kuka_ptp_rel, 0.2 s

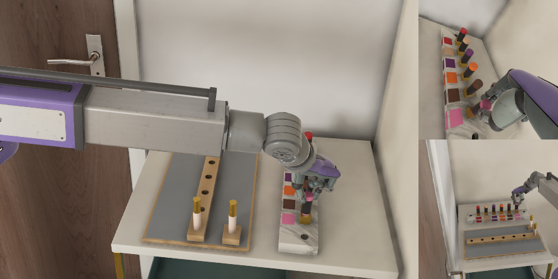R joints -20 84 218 27 -57 -49, 749 338 918, 0 0 -100, 51 86 0, 13, tips 16 34 122, 24 61 123, 7 62 123, -7 29 65, -16 31 56. Torso joints 690. Base. Camera 874 -530 1619, -31 77 -55, 93 37 0

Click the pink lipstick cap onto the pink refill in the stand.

PTP_REL {A1 -0.04, A2 -0.58, A3 0.0, A4 0.15, A5 0.54, A6 -0.27}
GRIP(0.0)
